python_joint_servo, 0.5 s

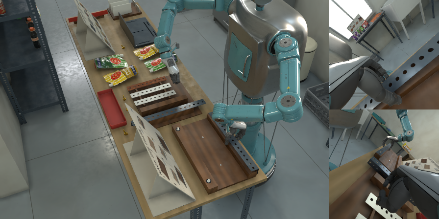R joints 93 40 -108 97 116 -41 -51, 448 -99 948, 0 3 -100, 0 100 3, 5, tips 18 33 107, 18 62 108, 6 44 74. L joints 74 63 -92 103 100 -95 -138, 324 341 899, 6 -3 -100, 100 4 6, 49, tips 22 3 124, 21 -60 125, 4 -61 125. Torso joints 354. Base. Camera 997 1253 2178, -24 -67 -70, -93 37 -3
right.servo_j([1.615, 0.706, -1.880, 1.693, 2.026, -0.721, -0.883])
right.gripper.move(0.005)
right.move_thumb(0.018, 0.033, 0.107)
right.move_index(0.018, 0.062, 0.108)
right.move_middle(0.006, 0.044, 0.074)
left.servo_j([1.289, 1.094, -1.604, 1.803, 1.738, -1.665, -2.407])
left.gripper.move(0.049)
left.move_thumb(0.022, 0.003, 0.124)
left.move_index(0.021, -0.060, 0.125)
left.move_middle(0.004, -0.061, 0.125)
torso.move(0.354)
base.move(0.000, 0.000, 0.000)

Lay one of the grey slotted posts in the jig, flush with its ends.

right.move_thumb(0.018, 0.032, 0.106)
right.move_index(0.019, 0.061, 0.108)
left.servo_j([1.290, 1.075, -1.600, 1.772, 1.739, -1.671, -2.418])
left.gripper.move(0.048)
left.move_thumb(0.021, 0.003, 0.124)
left.move_index(0.021, -0.061, 0.125)
left.move_middle(0.004, -0.061, 0.126)
